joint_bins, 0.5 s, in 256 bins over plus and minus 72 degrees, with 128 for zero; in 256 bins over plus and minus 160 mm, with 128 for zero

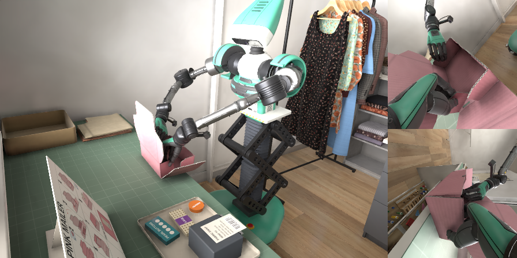R joints 57 51 -74 97 78 -17 -73, 578 -101 806, 73 9 -68, -4 100 8, 8, tips 14 36 123, 21 60 124, 5 58 126, -13 58 121, -28 59 109. L joints 102 32 -125 71 -31 38 85, 600 116 819, 27 -1 -96, 6 100 1, 0, tips 16 -41 124, 22 -54 126, 3 -50 124, -12 -47 122, -28 -49 109. Torso joints 239. Base. Camera 1115 1079 1440, -51 -77 -39, -84 54 3

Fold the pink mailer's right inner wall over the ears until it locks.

128 128 128 128 127 128 130 1 129 133 125 128 126 128 128 126 128 129 127 128 129 126 128 128 128 128 128 128 128 128 0 128 128 128 128 128 128 128 128 128 128 128 128 128 128 128 128 128 128 128
